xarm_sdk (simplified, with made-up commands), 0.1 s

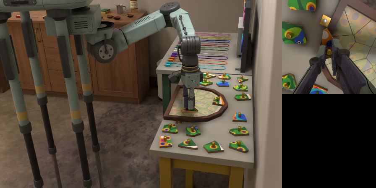R 592 -225 73, 1 0 -100, -18 98 0, 10. Base. Camera 447 -1404 707, -4 90 -44, 100 2 -5
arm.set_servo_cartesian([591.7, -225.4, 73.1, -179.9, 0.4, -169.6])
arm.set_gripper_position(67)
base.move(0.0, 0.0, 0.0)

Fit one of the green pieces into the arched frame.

arm.set_servo_cartesian([563.2, -200.1, 73.1, -180.2, 0.0, -153.6])
arm.set_gripper_position(0)
